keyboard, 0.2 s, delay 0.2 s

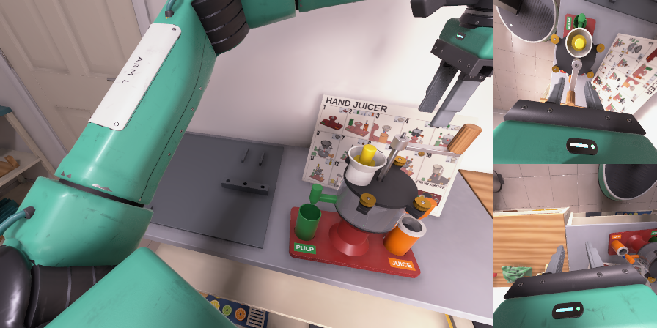R 602 204 82, 0 100 0, -99 0 11, 43. L 305 168 330, -2 100 1, 19 -1 98, 40. Base. Head 36 40. Camera 565, 0 64 77, 100 0 0

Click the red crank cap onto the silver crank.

R> s1 L> a49 f19 w8
